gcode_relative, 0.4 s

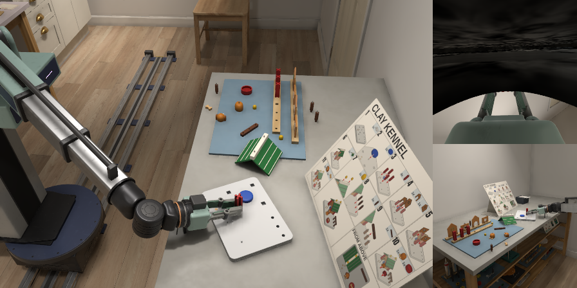R 875 -366 39, 85 45 -26, -46 89 0, 15. Camera 936 -1012 826, -12 74 -66, 99 12 -4

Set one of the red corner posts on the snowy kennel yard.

G91 G1 X0.0 Y0.1 Z2.0 A0.0 B0.0 C0.5 S9.5
